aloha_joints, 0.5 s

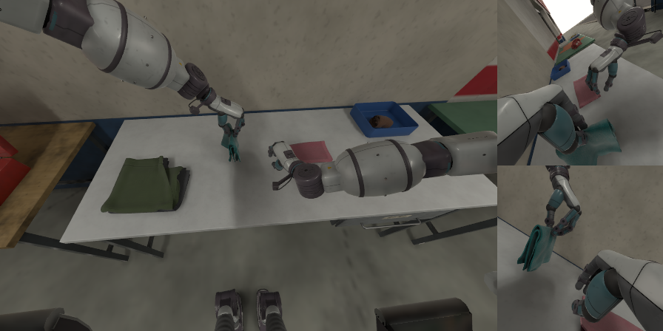R joints 95 58 -121 130 -17 -65 112, 594 -163 905, 46 11 -88, 88 8 47, 22, tips 21 37 153, 30 79 154, 5 79 154. L joints 133 20 -147 95 1 24 93, 689 4 990, 0 -2 -100, -10 99 -2, 2, tips 21 -40 153, 30 -63 155, 7 -62 154. Torso joints 522. Base. Head -6 54. Camera 156 -7 1486, 58 -6 -81, -10 -100 0
[2.321, 0.341, -2.568, 1.656, 0.016, 0.419, 1.624, 0.02, 0.021, -0.040, 0.153, 0.030, -0.063, 0.155, 0.007, -0.062, 0.154, 1.649, 1.005, -2.118, 2.266, -0.302, -1.141, 1.959, 0.19, 0.021, 0.037, 0.153, 0.030, 0.079, 0.154, 0.005, 0.079, 0.154, 0.522, 0.000, 0.000, 0.000, -0.100, 0.951]

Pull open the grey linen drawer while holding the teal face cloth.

[2.321, 0.341, -2.568, 1.656, 0.016, 0.419, 1.624, 0.00, 0.026, -0.080, 0.136, 0.028, -0.036, 0.142, 0.007, -0.052, 0.148, 1.649, 1.005, -2.118, 2.266, -0.302, -1.141, 1.960, 0.19, 0.021, 0.036, 0.153, 0.030, 0.079, 0.154, 0.005, 0.079, 0.154, 0.522, 0.000, 0.000, 0.000, -0.097, 0.949]
